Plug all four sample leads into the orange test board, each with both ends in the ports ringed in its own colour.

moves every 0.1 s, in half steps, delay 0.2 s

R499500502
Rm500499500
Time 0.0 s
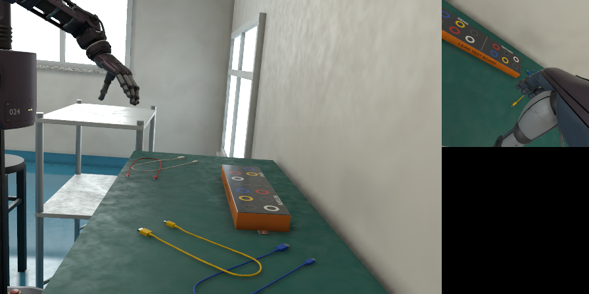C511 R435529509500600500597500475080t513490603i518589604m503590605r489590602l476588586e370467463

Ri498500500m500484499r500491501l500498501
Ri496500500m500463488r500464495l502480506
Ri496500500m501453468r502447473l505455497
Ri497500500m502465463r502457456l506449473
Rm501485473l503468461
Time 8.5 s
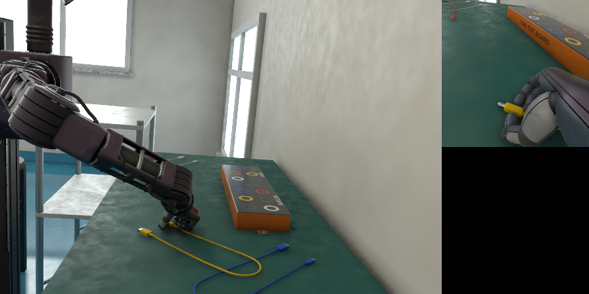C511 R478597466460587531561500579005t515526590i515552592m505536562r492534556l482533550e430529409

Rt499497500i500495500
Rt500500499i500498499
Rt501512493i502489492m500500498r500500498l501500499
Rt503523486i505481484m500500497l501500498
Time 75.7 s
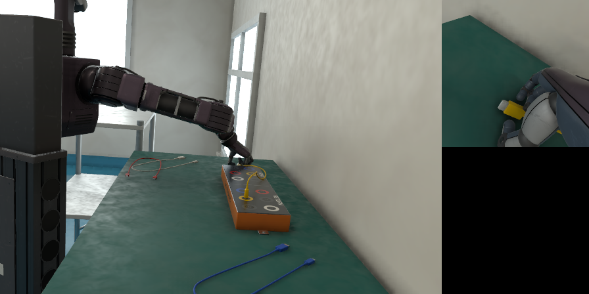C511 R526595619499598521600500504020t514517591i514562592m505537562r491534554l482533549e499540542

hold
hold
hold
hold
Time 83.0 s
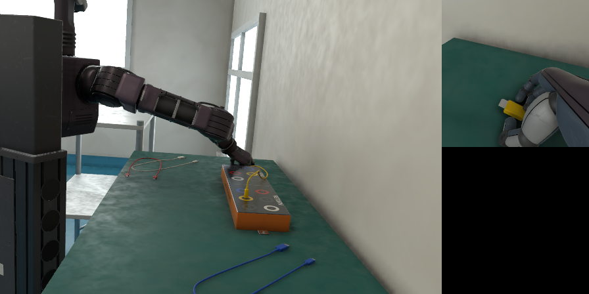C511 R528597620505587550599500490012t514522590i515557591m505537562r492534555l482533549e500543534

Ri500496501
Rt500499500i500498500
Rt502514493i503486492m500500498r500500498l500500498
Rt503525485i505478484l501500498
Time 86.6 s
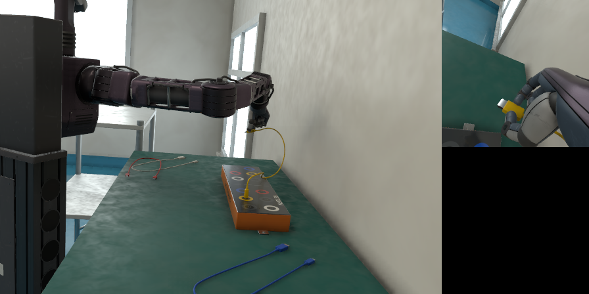C511 R531555584490599503531500595004t516528591i515552592m506538553r491535547l482535542e500522502

R496502471493476466500
R496502471493476466500
R496504471496476464500
R496508471498478463500
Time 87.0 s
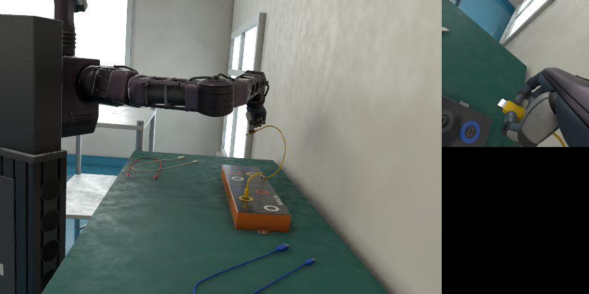C511 R531555578513599498514500599004t516528591i515552592m506538553r491535547l482535542e498521496

R494510470498480463500
R496512471499482461500e476492455
R496514471501486460500e473494456
R497516471501490460500e472498454
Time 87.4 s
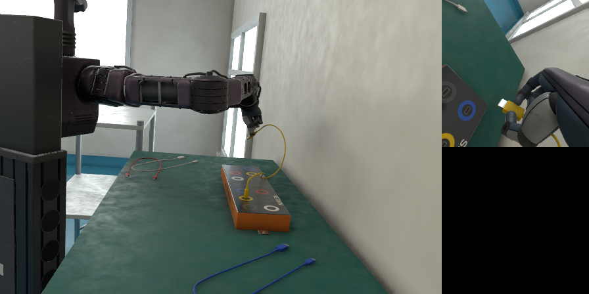C511 R531557572537593500499500600004t516528591i515552592m506538553r491535547l482535542e494519488

R497520471501494460500e473494463
R497522473502498458500e474496465
R496528475503500456500
R497528478503500456500
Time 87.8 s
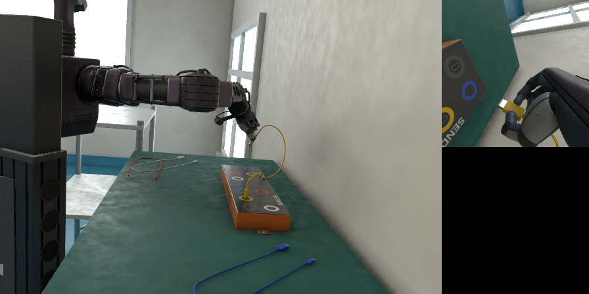C511 R532560566562579504493501600004t516528591i515552592m506538553r491535547l482535542e488518480

R499536478503500456500
R503542480504498459500
R505552485501498473500
R506556489500500487500
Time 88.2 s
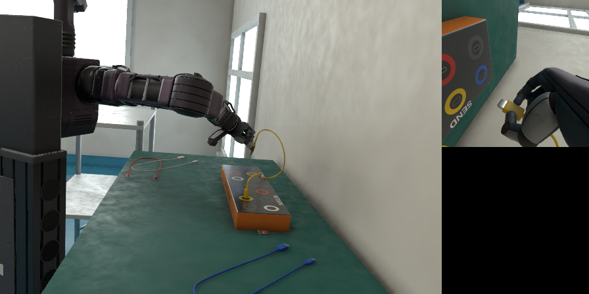C511 R532566561581558506493500600004t516528591i515552592m506538553r491535547l482535542e484520474

R505540498499500496500
R502516501
hold
hold
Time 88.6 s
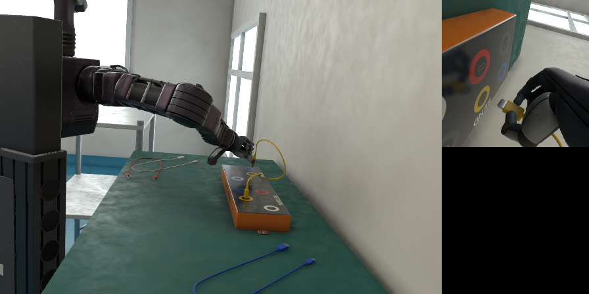C511 R534575559586550507492500600004t516528591i515552592m506538553r491535547l482535542e484526474

hold
hold
hold
R502498501
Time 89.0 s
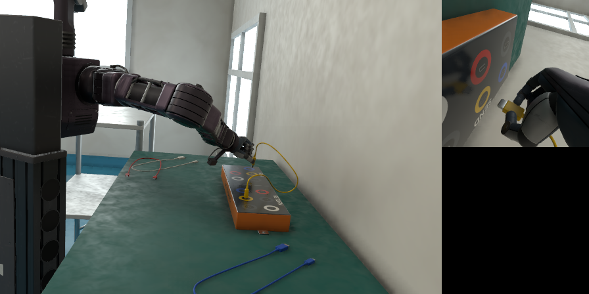C511 R534575559586550507492500600004t516528591i515552592m506538553r491535547l482535542e484526474

hold
hold
hold
hold
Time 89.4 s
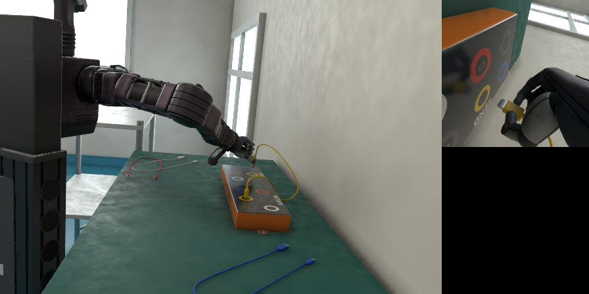C511 R534575559586550507492500600004t516528591i515552592m506538553r491535547l482535542e484526474

hold
hold
R498508499503498497500
R498518499506496496500e490528492
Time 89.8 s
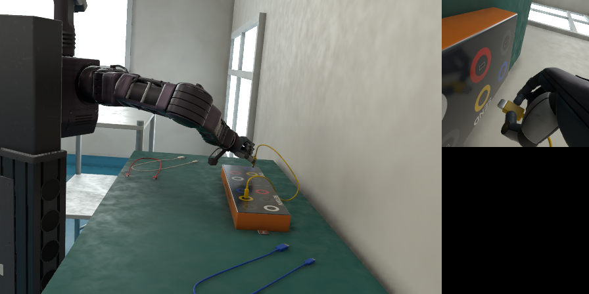C511 R534575559586550506492500600004t516528591i515552592m506538553r491535547l482535542e484526474

R499522497506494494500e487532489
R497520497506492494500e488526492
R497516497e491520495
R497512501503498499500e498510499
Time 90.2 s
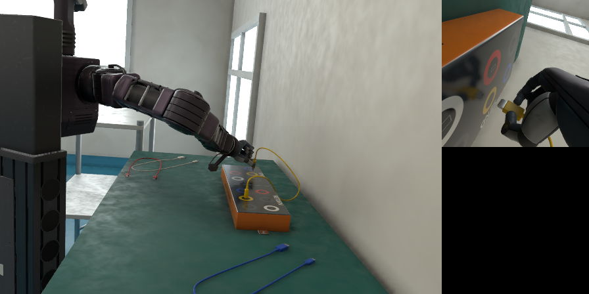C511 R534578559588547511489497599004t516528591i515552592m506538553r491535547l482535542e482530472

R499508504e500506500
R497508501
R497506501
R497506501
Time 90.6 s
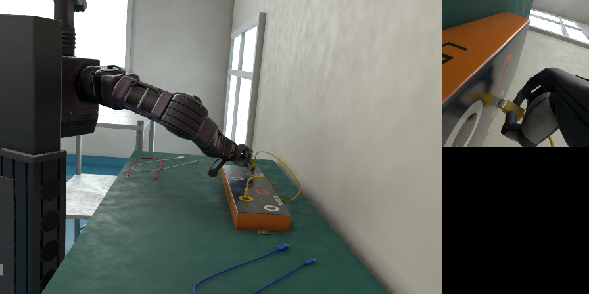C511 R534580559588546513488495599004t516528591i515552592m506538553r491535547l482535542e481532472

hold
R497506501
hold
hold
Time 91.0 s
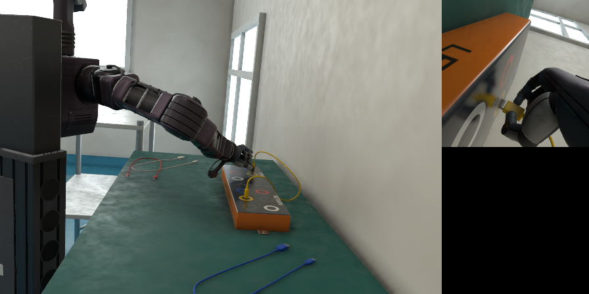C511 R534580559588545513488495599004t516528591i515552592m506538553r491535547l482535542e481533472

hold
R497502501
R497498501
R499498502
hold
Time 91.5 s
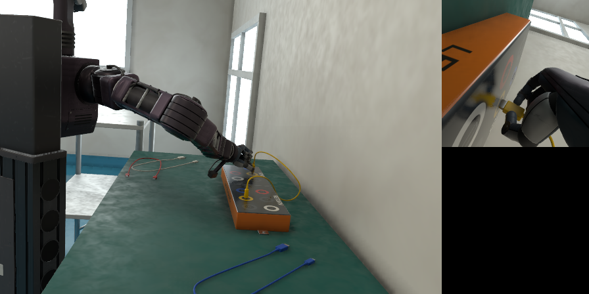C511 R534580559588545513488495599004t516528591i515552592m506538553r491535547l482535542e481533472

hold
R499500502
hold
hold
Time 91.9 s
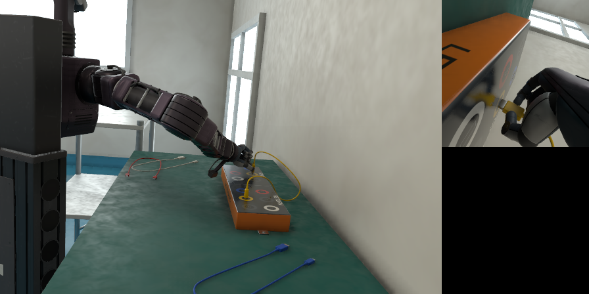C511 R534580559588546513488495599004t516528591i515552592m506538553r491535547l482535542e481532472

R499504502
R499506502
R499510502
R499514502
